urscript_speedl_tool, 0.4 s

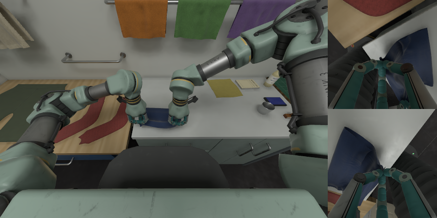R 64 473 285, 1 100 -4, 3 -4 -100, 0, tips 0 -7 147, 9 6 147, -5 2 146. L -120 478 295, 1 100 -6, -4 6 100, 0, tips 0 8 145, 6 -2 143, -5 -4 143. Base. Head 0 52. Camera 970, 0 79 62, 100 0 0

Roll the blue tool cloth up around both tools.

speedl(in_tool([0.002, -0.067, -0.044, -0.11, 0.00, 0.00]), a=5) # right
rq_move(236) # right
set_thumb([0.000, 0.000, 0.000]) # right
set_index([0.000, 0.000, 0.000]) # right
set_middle([0.000, 0.000, 0.000]) # right
speedl(in_tool([-0.005, 0.058, -0.035, 0.12, 0.00, 0.00]), a=5) # left
rq_move(255) # left
set_thumb([0.000, 0.000, 0.000]) # left
set_index([0.000, 0.000, 0.000]) # left
set_middle([0.000, 0.000, 0.000]) # left
set_base([0.000, 0.000, 0.000])
set_head([0.00, 0.00])
